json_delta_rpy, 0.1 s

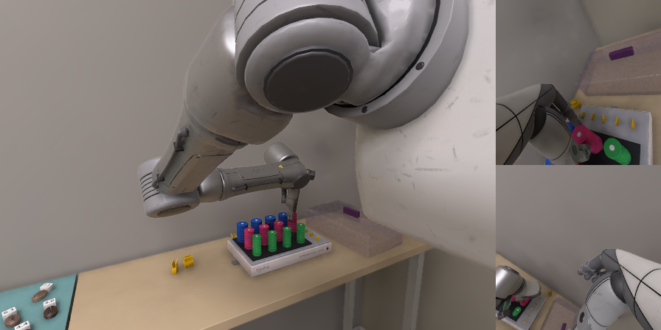R 485 -181 530, 0 0 -100, 100 0 0, 104, tips 9 -10 133, 25 112 135, 7 113 135, -11 113 131. L 592 -108 117, 0 0 -100, -71 70 0, 15, tips 15 -28 134, 17 -70 135, 7 -48 67, -11 -46 61. Base. Camera -109 379 466, 88 -42 -21, -43 -90 -2

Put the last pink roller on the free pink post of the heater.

{"left": {"position": {"x": 0.8, "y": 0.3, "z": -2.5}, "grip": 0.00}}
